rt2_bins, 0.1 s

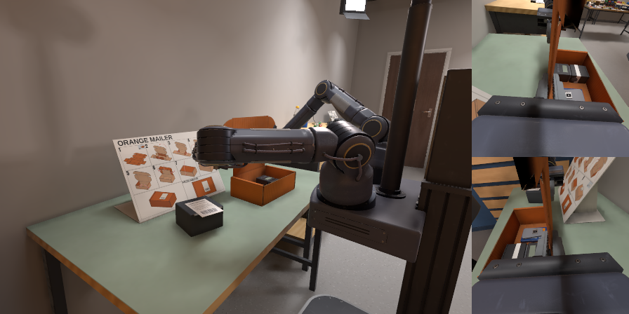R 535 -116 146, -2 94 -34, 100 2 0, 8. L 534 65 145, 0 -94 -34, -100 0 0, 8. Base. Camera -134 883 415, 63 -75 -23, -76 -65 2

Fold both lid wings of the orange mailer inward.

0 128 128 128 128 128 128 255 128 128 128 128 128 128 243 128 128 128
